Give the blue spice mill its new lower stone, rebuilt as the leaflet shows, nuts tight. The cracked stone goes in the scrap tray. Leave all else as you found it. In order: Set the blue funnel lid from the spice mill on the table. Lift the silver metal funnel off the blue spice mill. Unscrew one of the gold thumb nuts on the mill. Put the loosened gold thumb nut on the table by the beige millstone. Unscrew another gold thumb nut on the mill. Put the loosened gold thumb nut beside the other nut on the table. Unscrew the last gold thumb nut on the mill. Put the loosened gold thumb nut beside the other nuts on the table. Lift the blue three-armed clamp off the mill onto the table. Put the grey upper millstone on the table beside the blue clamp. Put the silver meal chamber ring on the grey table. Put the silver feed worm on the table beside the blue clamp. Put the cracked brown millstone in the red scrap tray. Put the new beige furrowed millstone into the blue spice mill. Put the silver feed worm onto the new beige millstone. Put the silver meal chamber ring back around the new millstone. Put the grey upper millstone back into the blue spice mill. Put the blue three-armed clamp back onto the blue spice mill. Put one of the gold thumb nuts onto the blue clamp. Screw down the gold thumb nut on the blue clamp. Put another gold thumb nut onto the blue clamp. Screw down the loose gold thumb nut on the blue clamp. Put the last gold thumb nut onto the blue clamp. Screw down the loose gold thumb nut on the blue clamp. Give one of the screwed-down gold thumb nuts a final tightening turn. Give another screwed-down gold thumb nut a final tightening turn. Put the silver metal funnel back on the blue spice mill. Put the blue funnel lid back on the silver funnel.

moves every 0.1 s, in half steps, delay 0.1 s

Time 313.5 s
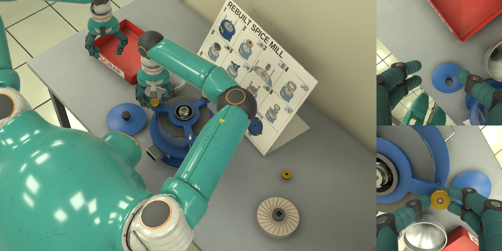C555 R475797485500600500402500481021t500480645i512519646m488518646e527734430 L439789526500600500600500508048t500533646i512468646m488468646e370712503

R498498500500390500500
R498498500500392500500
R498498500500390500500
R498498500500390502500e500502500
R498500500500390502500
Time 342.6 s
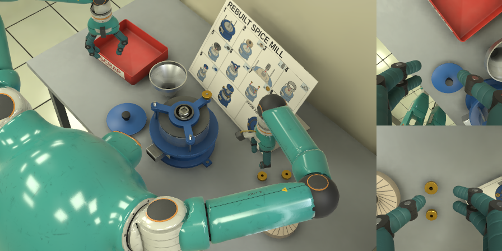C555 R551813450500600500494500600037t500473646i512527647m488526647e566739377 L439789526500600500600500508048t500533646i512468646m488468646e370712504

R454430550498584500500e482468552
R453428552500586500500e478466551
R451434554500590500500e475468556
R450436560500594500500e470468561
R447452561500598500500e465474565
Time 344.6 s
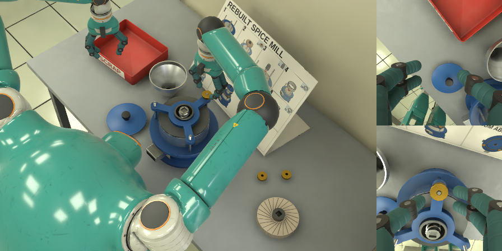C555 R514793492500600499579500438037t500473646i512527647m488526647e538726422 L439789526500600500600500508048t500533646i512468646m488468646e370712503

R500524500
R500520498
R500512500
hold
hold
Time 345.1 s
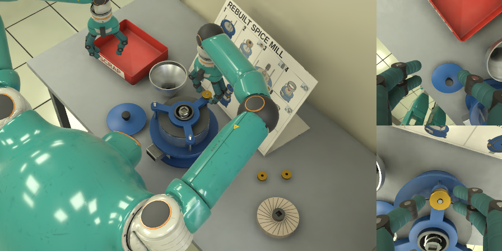C555 R514798492500600500579500438037t500473646i512527647m488526647e538730422 L439789526500600500600500508048t500533646i512468646m488468646e370712503

hold
R500498500500496500500t500505500i500494500m500495500
R500498500500492500500
R500500500500490500500t500505500i500494500m500495500
R500500500500490500500t500505500i500494500m500495500
R500500500500492500500t500505500i500494500m500495500
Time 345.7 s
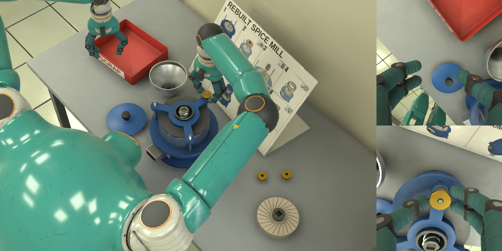C555 R514797492500600500581500442029t500476645i512522647m488523647e538730422 L439789526500600500600500508048t500533646i512468646m488468646e370712503

R500500500500486500500t500505500i500494500m500495500
R500500500500448500500t500501500i500498499m500499500
R500500500500410500500t500513494i500488495m500490496e500502500
R500500500500394500500t500526487i500479490m500481491
R500500500500392500500t500534481i500472487m500474488
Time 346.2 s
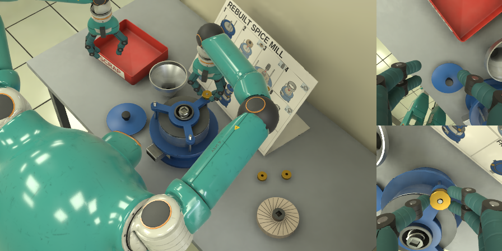C555 R514797492500600500595500469023t500479646i512519648m488519647e538730422 L439789526500600500600500508048t500533646i512468646m488468646e370712503

R500500500500390500500
R500498500502392500500e502502498
R500498500502392500500i500474488
R502498500500390500500
R502498500500390500500
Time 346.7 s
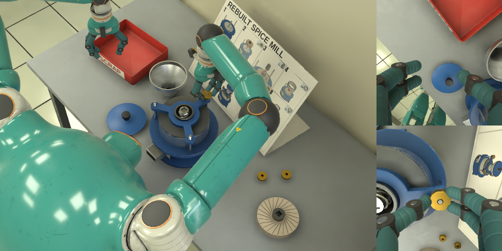C555 R514797492500600501568499573019t500481645i512517646m488517646e539733422 L439789526500600500600500508048t500533646i512468646m488468646e370712503

R502498500500392500500e500502500
R502498502500392500500
R502498502500390500500
R502498502500390500500
R500498502500392500500e500500502
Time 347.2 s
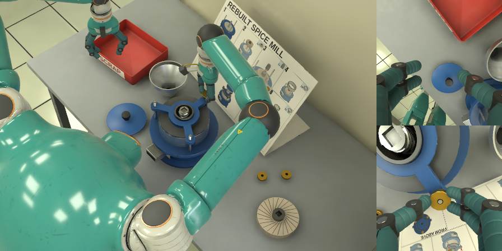C555 R514797492500600500481500598019t500481645i512517646m488517646e540735421 L439789526500600500600500508048t500533646i512468646m488468646e370712503

R500498502500390500500
R500498502500392500500
R500498502500392500500
R499498504500390500500e497500504
R499498504500392500500
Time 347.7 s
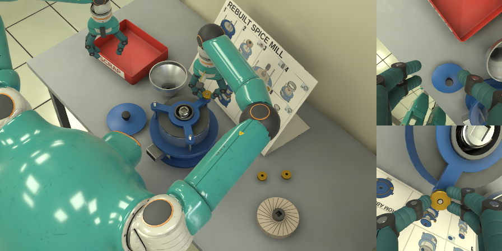C555 R514797492500600500403500523019t500481645i512517646m488517646e540737421 L439789526500600500600500508048t500533646i512468646m488468646e370712503

R498498502500390500500
R498498502500390500500
R498498502500392500500e498498502
R498498502500390500500
R498498502500390500500
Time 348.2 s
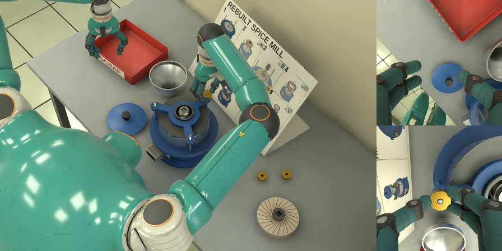C555 R514797492500600500423500436019t500481645i512517646m488517646e540737422 L439789526500600500600500508048t500533646i512468646m488468646e370712504

R498498502500390500500
R498498502500398500500e500498500
R498498500500438500500
R498498500500480500500
hold
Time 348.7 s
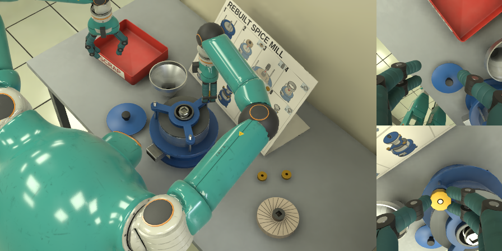C555 R514797493500600500510500401019t500482645i512517646m488517646e539738422 L439789526500600500600500508048t500533646i512468646m488468646e370712504

hold
R500498500502504500500t500517493i500486495m500487495
R500498500500508500500t500501500i500499500m500499500
R500498500500516500500t500499500i500501500m500501500
R500498500500530500500t500497500i500503500m500502500
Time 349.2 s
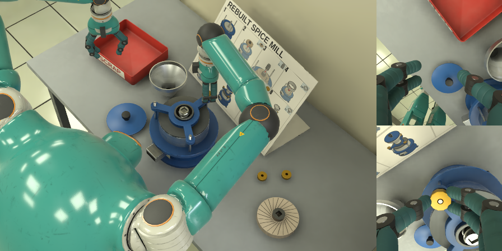C555 R514797493500600500511500401020t500481645i512518647m488518646e539738422 L439789526500600500600500508048t500533646i512468646m488468646e370712504

R500500500500562500500t500497499i500503499m500503499
R500500500500592500500t500497499i500503499m500503499e498494500
R500502500500604500500i500503500
R502500500500608500500t500499500i500503500m500502500
R500502498500608500500t500499501m500502501
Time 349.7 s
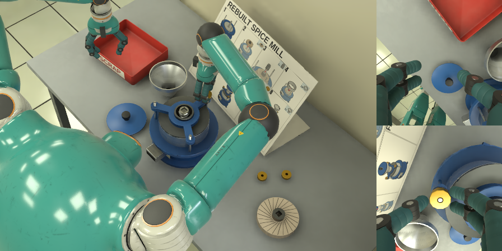C555 R514797493500600500448500414029t500476644i512522646m488522646e539737422 L439789526500600500600500508048t500533646i512468646m488468646e370712503

R500500498500608500500t500499501e502492500
R500500498500608500500t500499501
R500498498500606500500
R500498500500608500500t500499500
R500500500498608500500e498490502
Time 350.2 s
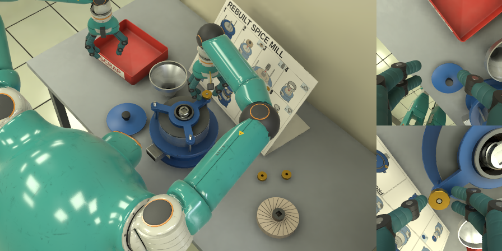C555 R514797492500600500400500490032t500475645i512524646m488524647e540736422 L439789526500600500600500508048t500533646i512468646m488468646e370712504

R500500500498606500500
R500498500500608500500
R500498498500608500500
R500500498500608500500e498492498
R498502500500608500500
